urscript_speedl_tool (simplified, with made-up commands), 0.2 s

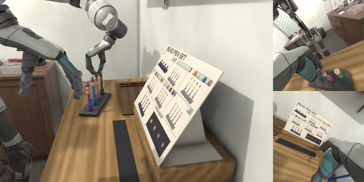R -226 194 499, 0 100 0, 100 0 -1, 119, tips 21 -14 152, 30 130 154, 6 130 155. L -214 306 1055, 1 100 -1, 94 0 33, 0, tips 23 -46 153, 34 -68 155, 9 -64 153. Base. Camera 482, 0 37 93, 100 1 0

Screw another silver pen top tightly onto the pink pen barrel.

right: speedl(in_tool([0.000, 0.000, 0.000, 0.00, 0.00, 0.00]), a=5)
right: rq_move(0)
right: set_thumb([0.000, 0.000, 0.000])
right: set_index([0.000, 0.000, 0.000])
right: set_middle([0.000, 0.000, 0.000])
left: speedl(in_tool([-0.002, -0.002, 0.000, 0.01, -0.01, 1.89]), a=5)
left: rq_move(255)
left: set_thumb([0.000, 0.000, 0.000])
left: set_index([0.000, 0.000, 0.000])
left: set_middle([0.000, 0.000, 0.000])
set_base([0.000, 0.000, 0.00])
